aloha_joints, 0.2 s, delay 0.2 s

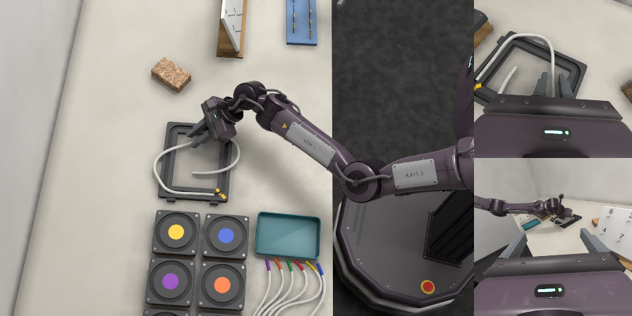R joints 40 82 -62 99 -9 55 -110, 505 -248 221, 30 94 -15, 93 -32 -17, 110. L joints 47 8 -55 52 11 -68 -113, 735 155 34, 60 40 -69, 55 -84 0, 22. Torso joints 750. Camera 477 867 1467, 8 -43 -90, -97 -26 3
[0.824, 0.141, -0.953, 0.910, 0.200, -1.178, -1.965, 0.20, 0.705, 1.434, -1.085, 1.721, -0.150, 0.954, -1.911, 1.00, 0.750]

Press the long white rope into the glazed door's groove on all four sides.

[0.824, 0.127, -0.955, 0.873, 0.203, -1.161, -1.951, 0.20, 0.705, 1.435, -1.085, 1.722, -0.149, 0.954, -1.911, 1.00, 0.750]
